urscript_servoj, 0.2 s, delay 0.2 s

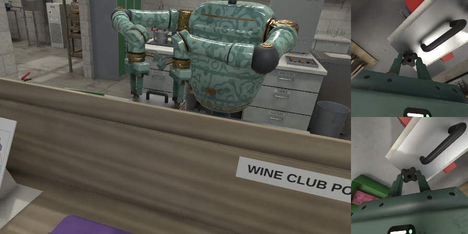R joints 98 39 -99 104 119 -99 109, 467 -169 161, 1 0 -100, 23 97 0, 36. L joints 87 13 -87 102 118 -112 -87, 405 -5 161, 2 -1 -100, -53 -85 0, 36. Torso joints 365. Base. Camera 1196 554 527, -74 -52 -42, -60 79 7
servoj([1.7061, 0.6785, -1.7284, 1.8189, 2.0770, -1.7192, 1.9031]) # right
rq_move(171) # right
servoj([1.5245, 0.2303, -1.5234, 1.7802, 2.0539, -1.9562, -1.5233]) # left
rq_move(171) # left
set_torso([0.365])
set_base([0.000, 0.000, 0.0000])

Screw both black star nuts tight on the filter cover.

servoj([1.7252, 0.6737, -1.7604, 1.8121, 2.0889, -1.6975, 2.0772]) # right
rq_move(132) # right
servoj([1.5006, 0.2250, -1.5066, 1.7778, 2.0622, -1.9953, -1.7036]) # left
rq_move(132) # left
set_base([0.000, 0.000, 0.0003])
